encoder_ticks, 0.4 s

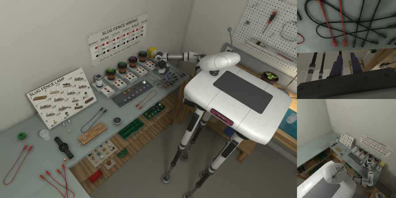R joints 73 109 -100 107 -65 105 18, 585 -192 934, -50 -11 -86, 22 -98 0, 24. Torso joints 616. Base. Camera -90 969 2166, 39 -53 -76, -74 -67 9
2874,3283,914,3262,1307,3244,2252,24,616,0,0,2048

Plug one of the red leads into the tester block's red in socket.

2881,3268,886,3243,1335,3237,2315,24,616,0,0,2048
